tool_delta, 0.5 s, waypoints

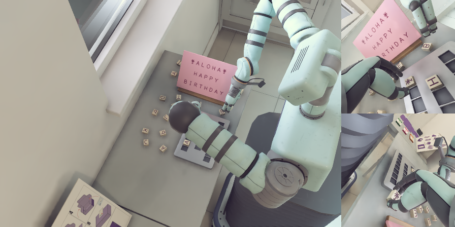R 168 1344 772, -5 100 4, -62 0 -78, 21, tips 13 22 104, 17 56 105, 3 55 105. L 26 1351 740, 0 100 0, -15 0 -99, 28, tips 13 -19 105, 18 -58 105, 3 -61 105. Base. Camera 1403, -5 87 49, 100 6 0

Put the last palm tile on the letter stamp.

R470640496506500585485t500503500i500498500m500498500 L436586464500500489501t500500500i500498501m500501500 B500500500
